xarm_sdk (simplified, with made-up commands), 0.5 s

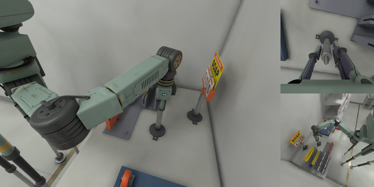R 749 140 139, 0 0 -100, -15 99 0, 35. Base. Camera 760 -304 562, -19 77 -61, 97 25 2
arm.set_servo_cartesian([749.1, 139.6, 138.6, -179.8, -0.1, -171.5])
arm.set_gripper_position(246)
base.move(0.0, 0.0, 0.0)

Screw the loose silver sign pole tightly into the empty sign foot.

arm.set_servo_cartesian([749.0, 139.5, 138.4, -180.3, -0.2, -138.4])
arm.set_gripper_position(133)
base.move(-0.2, 0.0, 0.0)
